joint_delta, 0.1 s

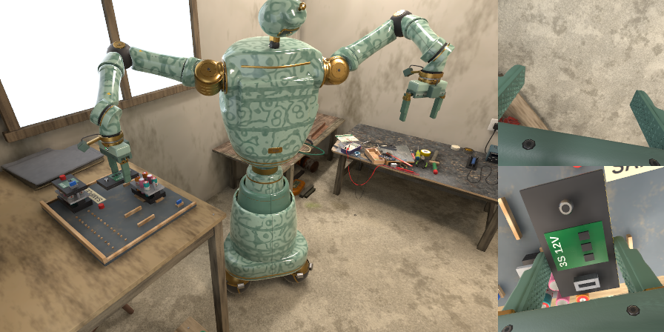R joints 56 114 -71 113 -104 75 30, 274 -567 103, 0 -1 -100, -77 -64 1, 64. L joints 26 122 -19 120 144 -90 43, 342 456 252, 0 0 -100, 0 100 0, 110. Torso joints 280. Base. Camera 1189 -319 629, -85 17 -50, 20 98 0

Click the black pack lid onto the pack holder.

R513494498513485512762490 L500500499500499500500500 B500500500
